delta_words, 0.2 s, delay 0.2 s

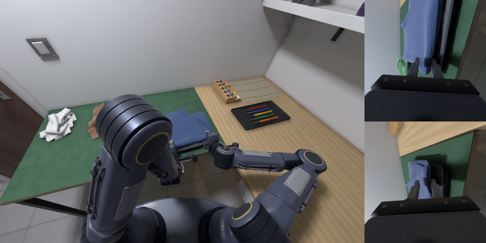R 138 598 419, -9 54 84, 17 84 -52, 30. L -52 598 358, -4 53 85, 17 84 -52, 30. Base. Head 0 49. Camera 1461, 0 75 66, 100 0 0

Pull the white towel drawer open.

R right 9 up 20 near 27 tipnear 1 L right 9 up 20 near 27 tipnear 1 B500500500 E500500
